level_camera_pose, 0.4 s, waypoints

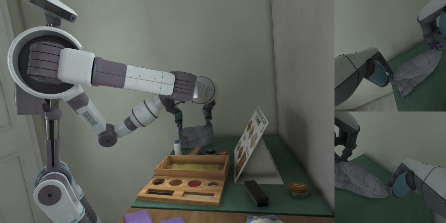R 229 334 1443, 2 100 0, 15 0 99, 0, tips 19 47 153, 26 65 155, 9 56 79. L 41 336 1474, 5 100 -1, -25 0 -97, 0, tips 22 -50 152, 25 -69 153, 9 -56 78. Base. Camera 475, -2 15 99, 99 13 0
R557583611502600500515500599000t500500500i500500500m500500500 L510584618505600499475500403000t500500500i500500500m500500500 B500500500

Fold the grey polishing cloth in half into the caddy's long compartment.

R557583610t503512496i502485494 L510583618t500493498i501505498
